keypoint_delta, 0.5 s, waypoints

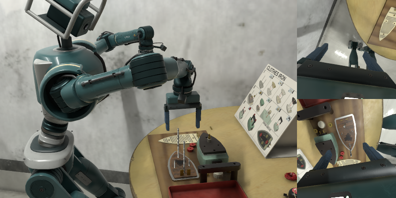R 104 513 1104, 0 100 0, -99 0 -11, 98. L -23 458 1538, 0 100 1, 10 1 -99, 110. Base. Camera 1467, -1 35 94, 100 4 0

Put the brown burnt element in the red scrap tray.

R492604494499500499499499499 L500500500 B500500500
